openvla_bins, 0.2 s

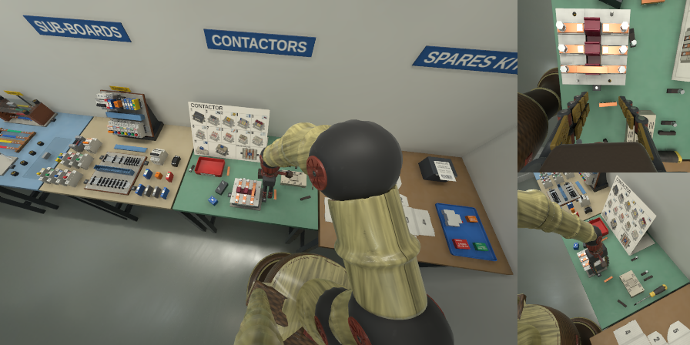R 42 76 899, -1 47 88, 8 -88 47, 63. Camera 933, 0 -47 -88

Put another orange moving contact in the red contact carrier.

146 134 148 127 126 123 131
